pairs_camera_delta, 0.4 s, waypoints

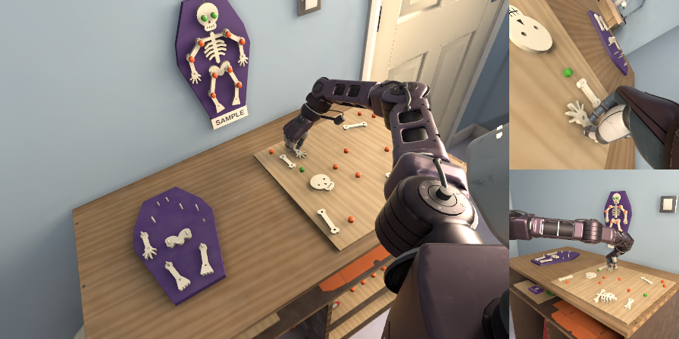R 129 -67 938, 1 57 82, -84 45 -31, 1, tips 12 29 105, 13 49 105, 6 37 59, -9 34 53, -18 33 48. Base. Camera 640, -13 -71 -69

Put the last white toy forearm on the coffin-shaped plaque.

position x=-9 y=-21 z=-20 rotation rx=+0.2 ry=+0.0 rz=+0.6 grip=-1 thumb thumb_x=+0 thumb_y=+2 thumb_z=-1 index index_x=+0 index_y=-3 index_z=-1 middle middle_x=+0 middle_y=+0 middle_z=+0 ring ring_x=+0 ring_y=+1 ring_z=-1 little little_x=+0 little_y=+0 little_z=+0 | base forward=+0 left=+0 turn_left=+0.0
